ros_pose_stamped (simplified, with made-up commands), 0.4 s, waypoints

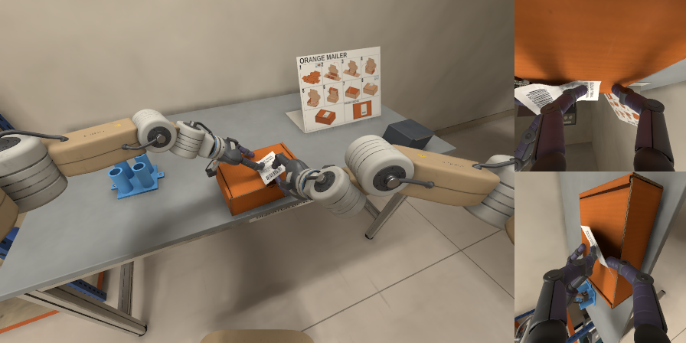R 500 -54 902, 75 33 -57, -52 -23 -82, 17, tips 0 -18 146, 0 16 145. L 584 4 876, 43 -65 -63, 83 55 1, 36, tips 0 25 145, 0 -28 147. Base. Head 0 45. Camera 108 0 1299, 71 0 -71, 0 -100 0
right_pose: {position: {x: 0.4997, y: -0.0541, z: 0.9018}, orientation: {x: -0.741, y: 0.484, z: -0.254, w: 0.389}}
right_gripper: {position: 0.0169}
right_thumb: {thumb_x: 0.0000, thumb_y: -0.0177, thumb_z: 0.1459}
right_index: {index_x: 0.0000, index_y: 0.0158, index_z: 0.1451}
left_pose: {position: {x: 0.5843, y: 0.0044, z: 0.8761}, orientation: {x: 0.428, y: 0.795, z: -0.201, w: 0.381}}
left_gripper: {position: 0.0363}
left_thumb: {thumb_x: 0.0000, thumb_y: 0.0254, thumb_z: 0.1452}
left_index: {index_x: 0.0000, index_y: -0.0275, index_z: 0.1468}
base: {forward: 0.0000, left: 0.0000, turn_left: 0.000}
head: {pan: -0.001, tilt: 0.784}

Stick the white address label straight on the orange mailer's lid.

right_pose: {position: {x: 0.4944, y: -0.0575, z: 0.9017}, orientation: {x: -0.742, y: 0.486, z: -0.253, w: 0.387}}
right_gripper: {position: 0.0155}
right_thumb: {thumb_x: 0.0000, thumb_y: -0.0178, thumb_z: 0.1459}
right_index: {index_x: 0.0000, index_y: 0.0145, index_z: 0.1459}
left_pose: {position: {x: 0.5835, y: 0.0060, z: 0.8681}, orientation: {x: 0.426, y: 0.799, z: -0.200, w: 0.374}}
left_gripper: {position: 0.0447}
left_thumb: {thumb_x: 0.0000, thumb_y: 0.0345, thumb_z: 0.1475}
left_index: {index_x: 0.0000, index_y: -0.0270, index_z: 0.1470}
base: {forward: 0.0001, left: 0.0001, turn_left: 0.000}
